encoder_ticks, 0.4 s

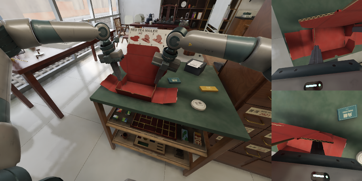R joints 103 20 -92 91 -83 78 -103, 656 8 72, 16 21 -97, -8 -97 -22, 0. L joints 117 45 -112 98 116 -74 41, 626 228 80, 4 -24 -97, -12 -97 23, 0. Torso joints 518. Base. Head 13 41. Camera 137 19 432, 74 17 -65, 22 -98 0
3217,2275,1004,3087,1102,2936,881,0,3381,2556,771,3158,3368,1211,2509,0,518,0,0,2048,2191,2509

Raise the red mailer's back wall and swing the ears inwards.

3221,2272,1006,3083,1107,2941,880,0,3358,2535,754,3131,3360,1237,2494,0,517,0,0,2048,2192,2510
